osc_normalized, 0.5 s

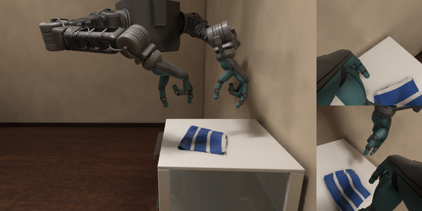R 583 -219 1035, 5 10 -99, 41 91 11, 40, tips 15 9 125, 15 84 125, 6 44 74, -10 40 66. L 625 -46 1020, -10 -38 -92, -67 -66 34, 39, tips 15 -9 124, 15 -84 125, 6 -44 75, -10 -40 66. Base. Camera 1114 -579 1209, -84 46 -28, 49 87 -4

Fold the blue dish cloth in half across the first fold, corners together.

done
